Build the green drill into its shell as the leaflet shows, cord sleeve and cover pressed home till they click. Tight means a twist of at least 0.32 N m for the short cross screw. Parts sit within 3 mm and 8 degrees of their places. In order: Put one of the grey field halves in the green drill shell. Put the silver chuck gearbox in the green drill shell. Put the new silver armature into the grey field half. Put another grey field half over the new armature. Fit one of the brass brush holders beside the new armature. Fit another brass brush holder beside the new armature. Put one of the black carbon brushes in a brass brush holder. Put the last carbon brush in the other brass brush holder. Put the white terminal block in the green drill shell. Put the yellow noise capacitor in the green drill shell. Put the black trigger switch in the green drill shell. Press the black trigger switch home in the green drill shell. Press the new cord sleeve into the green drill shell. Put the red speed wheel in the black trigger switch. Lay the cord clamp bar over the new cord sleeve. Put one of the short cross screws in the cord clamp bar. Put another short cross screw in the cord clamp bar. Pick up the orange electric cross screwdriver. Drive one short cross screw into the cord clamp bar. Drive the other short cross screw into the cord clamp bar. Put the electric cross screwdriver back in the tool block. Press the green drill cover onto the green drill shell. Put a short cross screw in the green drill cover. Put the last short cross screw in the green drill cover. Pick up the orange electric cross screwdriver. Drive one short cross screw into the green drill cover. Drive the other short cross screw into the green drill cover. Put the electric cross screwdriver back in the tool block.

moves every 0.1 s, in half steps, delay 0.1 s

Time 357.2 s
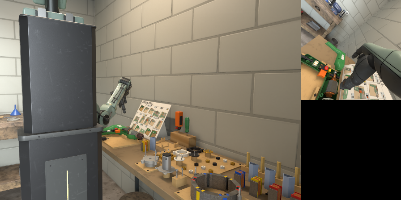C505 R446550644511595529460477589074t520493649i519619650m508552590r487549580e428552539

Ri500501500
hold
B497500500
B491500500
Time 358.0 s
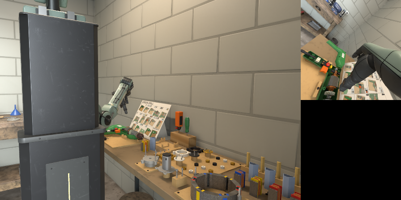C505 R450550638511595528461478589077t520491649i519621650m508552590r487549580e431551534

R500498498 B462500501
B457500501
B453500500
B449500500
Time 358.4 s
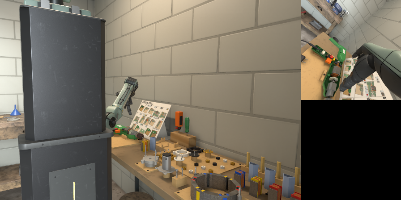C505 R460550623511595528460478589077t520491649i519621650m508552590r487549580e440551520

B445500500
B442500500
B440500500
B438500500
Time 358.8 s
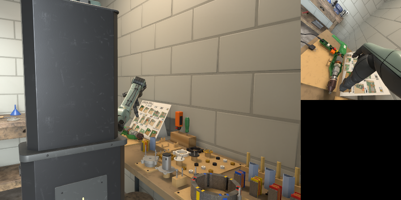C505 R474550602510595529460478589077t520491649i519621650m508552590r487549580e454551500

B436500500
B436500500
B437500500
B437500500
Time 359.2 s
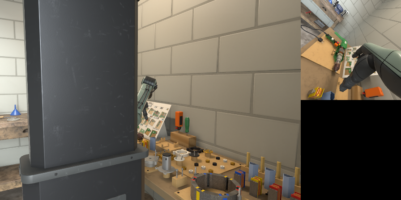C505 R489550579510595529460478589077t520491649i519621650m508552590r487549580e469551477

B438500500
B440500500
B442500499
B445500499
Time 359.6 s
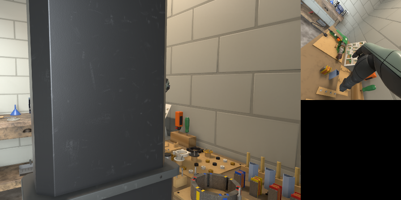C505 R504550556510595529460477589077t520491649i519621650m508552590r487549580e485551454

B449500500
B453500500
B458500500
B463500500
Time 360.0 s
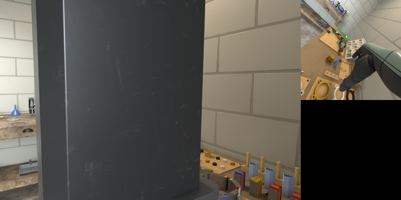C505 R517550537510595529461477589077t520491649i519621650m508552590r487549580e497551434

B468500500
B473500500
B479500500
B485500500
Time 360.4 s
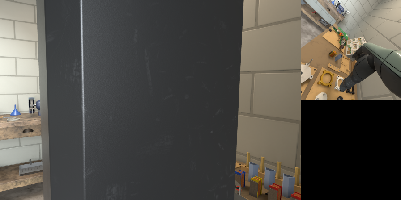C505 R524550526510595529461477589077t520491649i519621650m508552590r487549580e506551422

B492500500
B497500498
B500500492
B500500482
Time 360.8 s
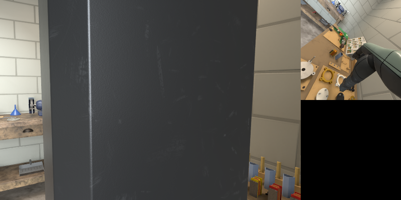C505 R527550523511595529461477589077t520491649i519621650m508552590r487549580e508551418

B500500471
R505498497 B500500461
R505500497 B500500453
B500500447
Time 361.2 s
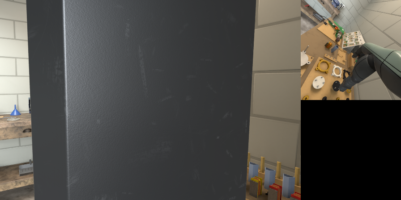C505 R545550518513595527470478593077t520491649i519621650m508552590r487549580e515551417

R502500500 B500500443
B500500440
B500500439
B500500440
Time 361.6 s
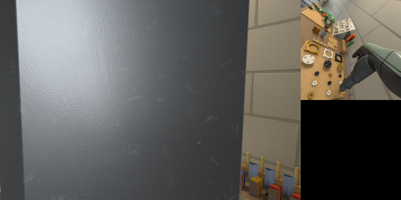C505 R578550505518595525487478597077t520491649i519621650m508552590r487549580e529551410

B500500443
R498500500 B500500448
B500500455
B500500464
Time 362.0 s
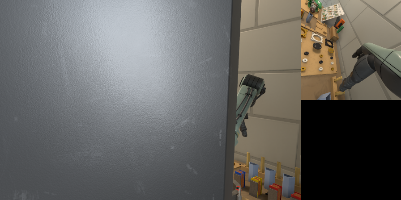C505 R606550487522595521503478597077t520491649i519621650m508552590r487549580e542551402

R498500502 B500500473
B500500484
R495500503 B500500494
hold
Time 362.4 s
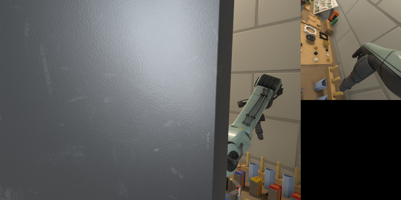C505 R617550478523595520510477597077t520491649i519621650m508552590r487549580e548551397

hold
hold
hold
R498510491502494500500
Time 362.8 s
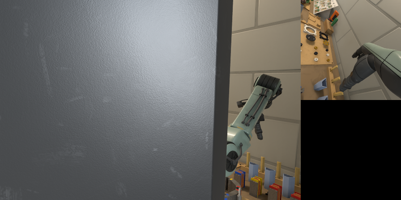C505 R616550479523595520510478597077t520491649i519621650m508552590r487549580e548551397

R496522481504486499500
R495536466508478500500
R494546458510472500500
R495550456510468500500
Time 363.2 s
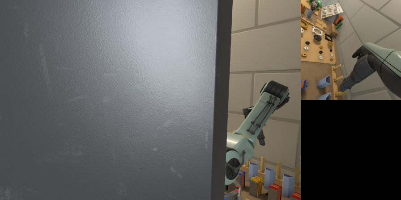C505 R615556474521594527498473596077t520491649i519621650m508552590r487549580e547555392

R494552458510468502500
R494550458510468502500
R494552458510468502500
R494550458509468504500
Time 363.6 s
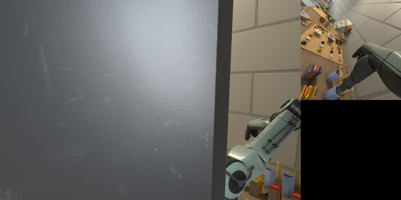C505 R613567465513592538474466590077t520491649i519621650m508552590r487549580e548559383

R494548458509470504500
R497538467507476504500
R497526477505482503500
R498512489
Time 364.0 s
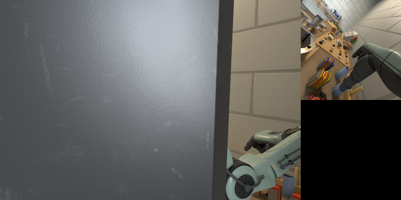C505 R612576457502589546457459581077t520491649i519621650m508552590r487549580e550558378

hold
hold
R500500500
hold
hold
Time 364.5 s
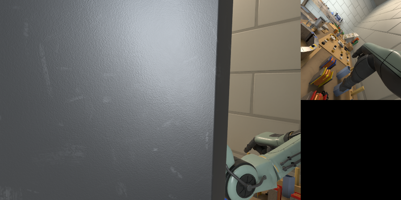C505 R612577456500589547456458580077t520491649i519621650m508552590r487549580e551558377

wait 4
R500500498
hold
hold
hold
R498514502
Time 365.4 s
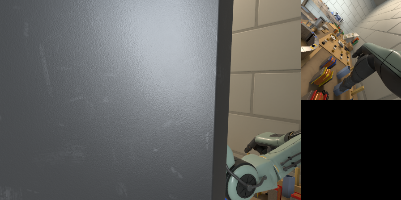C505 R612577456501589547456458580077t520491649i519621650m508552590r487549580e551558377

R497530504
R497546504
R498554502500498500500
R498552502
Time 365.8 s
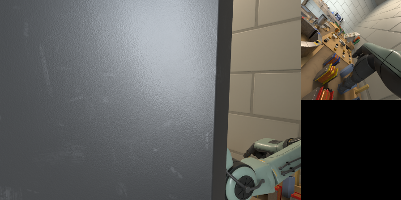C505 R611585457500589546456458579077t520491649i519621650m508552590r487549580e550559377

R500542500
R500532500
R500522500
R498514500
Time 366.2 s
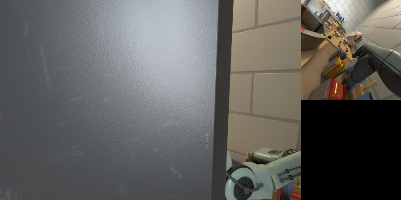C505 R611594457500588547455458579077t520491649i519621650m508552590r487549580e550559377

R498510500
hold
R500506500t500499500
hold
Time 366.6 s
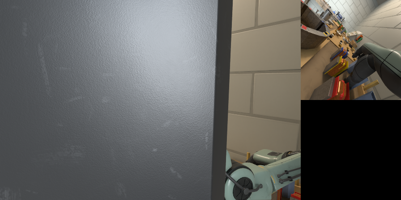C505 R611595457500589546455459579076t519492649i519621650m508552590r487549580e549560377

hold
R500504500500500502500t501498500
Rt502498500
hold
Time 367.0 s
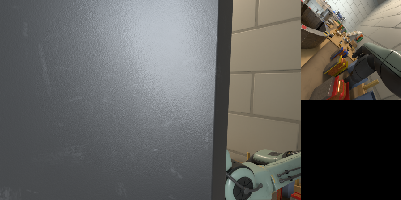C505 R611595457500589546455459580076t518491649i519621650m508552590r487549580e549559377

R498504502502498500500t503498500
R494504501502488500500
R489504502500480502500
R489506506500478502500t503499500
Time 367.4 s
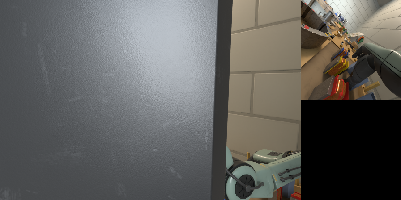C505 R610595457498589546450459577078t518490648i519621650m508552590r487549580e551558378

R488506510502480502500t503500500
R486506518502488502500
R485506521502494502500
R486506518502492502500t503501501
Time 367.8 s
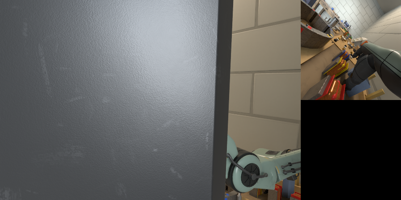C505 R608595459493589545442459571079t519489648i519621650m508552590r487549580e555553381

R485506511502484502500
R484506509502478502500
R483506511502476502500
R479506520500484502500
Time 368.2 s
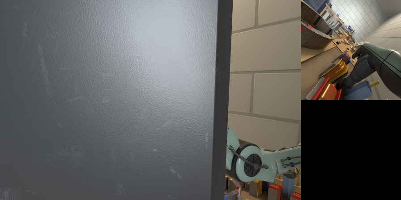C505 R605595462487589544433459563078t519490648i519621650m508552590r487549580e558549385

R475506530t503501501
R473506533
R475506534
R474506535t502502501
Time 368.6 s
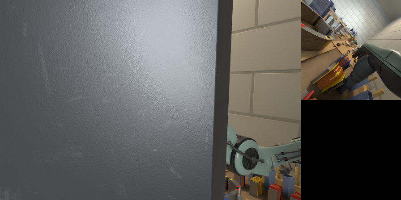C505 R600595468486589542430460560078t520490648i519621650m508552590r487549580e558546389

R477506534
R480504528t502503501
R483504525
R485506523
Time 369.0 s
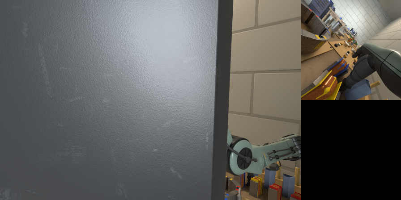C505 R596595474485589542430460560077t520491649i519621650m508552590r487549580e555547392

R485506521
R487504524504502503500t501501500
R490506527504506503500
R497506526502518502500
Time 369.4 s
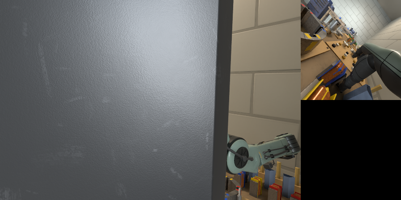C505 R593595479486589543431460560076t520492649i519621650m508552590r487549580e554548394

R501506525502530502500
R503504523502536502500t501500500
R505504524502536502500t501499500
R504506527504528503500
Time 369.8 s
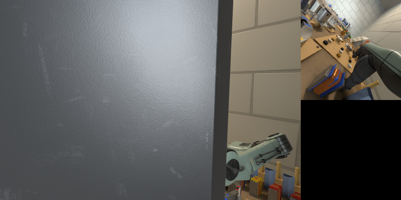C505 R594595484495589545446460574075t520492649i519621650m508552590r487549580e547555392

R501506533502518500500t501499500
R498506538502508500500t501499500
R496506540
R497506536
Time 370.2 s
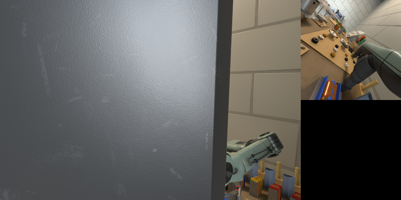C505 R595595492500589545455460580078t519490648i519621650m508552590r487549580e543558393

R496506530
R496506518
Rt502502501
hold
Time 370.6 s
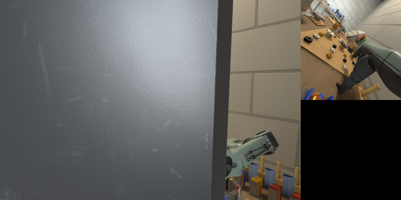C505 R594595496500589545455460580077t519490648i519621650m508552590r487549580e544555396

hold
hold
R500492500t503500500
R500474500
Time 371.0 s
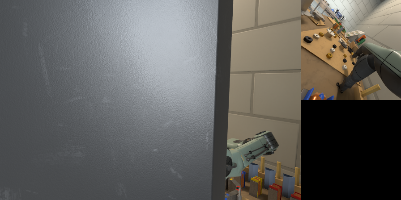C505 R594595496500589546455459580076t519492649i519621650m508552590r487549580e544555396

R500448502t501500500
R500430500t498499500
R500438500
R500460500
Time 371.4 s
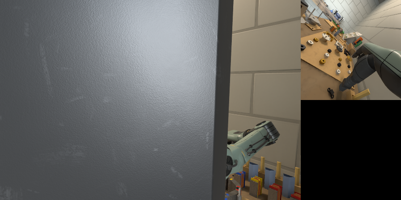C505 R594583497500589546455459579077t520491649i519621650m508552590r487549580e544555396

R500482500
hold
hold
hold
hold
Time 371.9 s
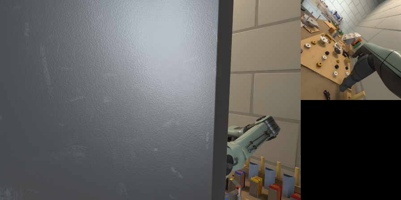C505 R594580497500589546455459579077t520491649i519621650m508552590r487549580e545554397

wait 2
R503502496494508501500t500502500i500497500
R506506491487516501500t500505500i500493500
R508512489482520500500t500508500i500491500
R509514486479522502500t500508500i500491500
